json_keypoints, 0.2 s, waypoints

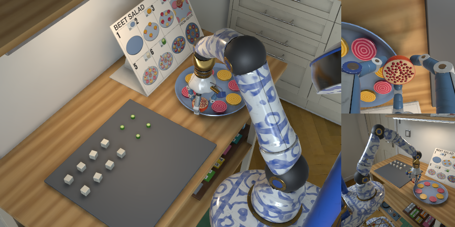R 439 -199 67, -1 1 -100, 70 71 0, 49, tips 0 -31 146, 29 16 146, -29 17 146. Base. Camera -30 672 1127, 38 -55 -75, -82 -57 0
{"arm": {"points": [440.0, -199.8, 186.9, 414.8, -223.1, 66.9, 462.9, -174.1, 66.9], "thumb": [0.0, -30.6, 145.7], "index": [28.7, 16.4, 145.8], "middle": [-28.9, 16.6, 145.9]}, "base": [0.0, 0.0, 0.000]}

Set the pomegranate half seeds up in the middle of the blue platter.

{"arm": {"points": [450.1, -255.0, 186.6, 430.5, -273.9, 66.7, 468.5, -235.2, 66.6], "thumb": [0.0, -21.5, 142.8], "index": [16.6, 9.3, 141.6], "middle": [-16.6, 9.4, 141.6]}, "base": [0.1, 0.0, -0.001]}
